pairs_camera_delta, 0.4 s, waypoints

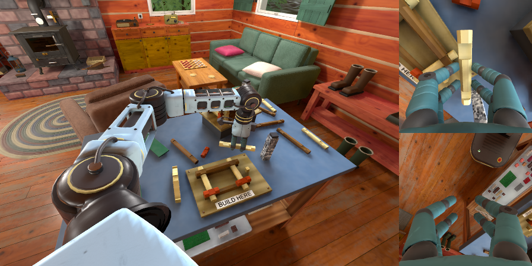R 376 281 257, 1 74 67, -86 -33 38, 32, tips 19 -24 131, 19 24 131, -19 24 131, -19 -24 131. L 156 51 659, 1 74 68, 24 -66 71, 17, tips 19 16 131, 19 -17 131, -19 -16 131, -19 17 131. Base. Head 50 42. Camera 571, 0 -74 -67

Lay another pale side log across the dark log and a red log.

R: position x=+0 y=+0 z=+0 rotation rx=+0.0 ry=+0.0 rz=+0.0 grip=-1 thumb thumb_x=+0 thumb_y=+0 thumb_z=+0 index index_x=+0 index_y=+0 index_z=+0 middle middle_x=+0 middle_y=+0 middle_z=+0 ring ring_x=+0 ring_y=-1 ring_z=+0 | L: position x=-69 y=+40 z=-60 rotation rx=-0.6 ry=+22.1 rz=+20.6 grip=-15 thumb thumb_x=+0 thumb_y=-11 thumb_z=-4 index index_x=+0 index_y=+16 index_z=-7 middle middle_x=+0 middle_y=+15 middle_z=-6 ring ring_x=+0 ring_y=-15 ring_z=-6 | base forward=+0 left=+0 turn_left=+0.0
